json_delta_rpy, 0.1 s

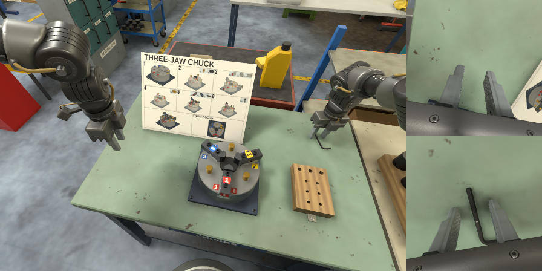R 626 -469 13, 0 0 -100, 3 -100 0, 40. L 480 250 172, 0 0 -100, 100 -8 0, 28. Base. Camera 126 -1 648, 62 0 -78, -1 -100 0

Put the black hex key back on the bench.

{"right": {"position": {"x": -1.0, "y": 0.3, "z": 7.1}, "grip": 0.63}, "left": {"position": {"x": 0.3, "y": -0.2, "z": -0.1}, "grip": 0.62}}
